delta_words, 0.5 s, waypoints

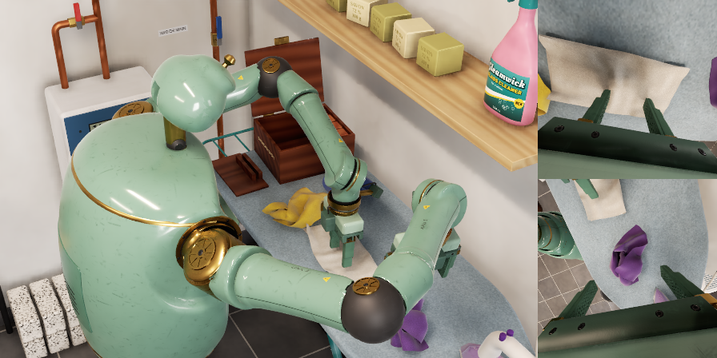R 266 993 1077, -7 98 19, 95 1 32, 110. L 146 1106 1282, -1 100 -1, 31 -1 -95, 58. Base. Camera 2016, -1 58 82, 100 1 0

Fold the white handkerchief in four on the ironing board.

R right 6 up 5 near 13 tipaway 0 L right 29 near 48 tipaway 1 close 21 B500500500
